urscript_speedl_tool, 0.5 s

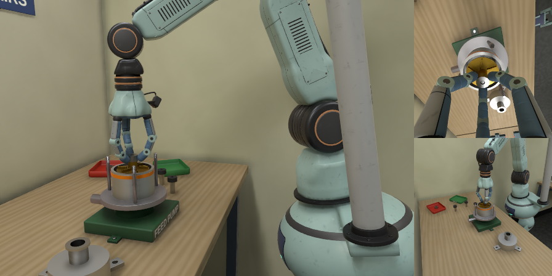R -172 189 718, 1 100 1, 47 0 -88, 23, tips 0 -20 147, 16 10 147, -17 10 147. Base. Camera 356, 0 20 98, 100 0 0

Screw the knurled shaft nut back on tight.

speedl(in_tool([0.000, 0.000, 0.000, 0.00, 0.00, 0.18]), a=5)
rq_move(248)
set_thumb([0.000, 0.031, -0.017])
set_index([-0.040, -0.023, -0.027])
set_middle([0.041, -0.023, -0.028])
set_base([0.000, 0.000, 0.000])
